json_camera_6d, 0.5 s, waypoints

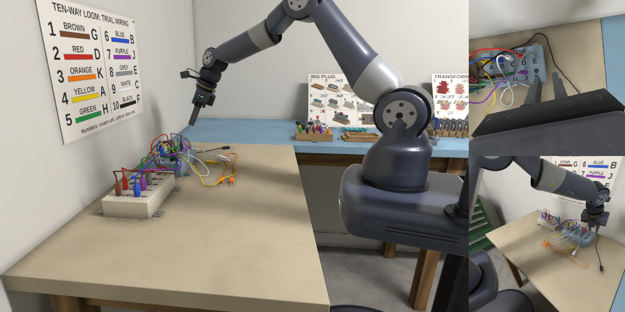R -149 -126 1042, -39 84 37, -1 -40 92, 24. Base. Camera 349, -1 -95 -32
{"arm": {"position": [-0.149, -0.126, 1.042], "rotation": [-0.921, -0.355, -0.162, -0.007, -0.400, 0.916], "gripper": 0.024}, "base": [0.000, 0.000, 0.000]}

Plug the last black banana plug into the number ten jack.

{"arm": {"position": [-0.096, -0.140, 1.086], "rotation": [-0.938, 0.307, -0.160, -0.287, -0.432, 0.855], "gripper": 0.024}, "base": [0.000, 0.000, 0.000]}
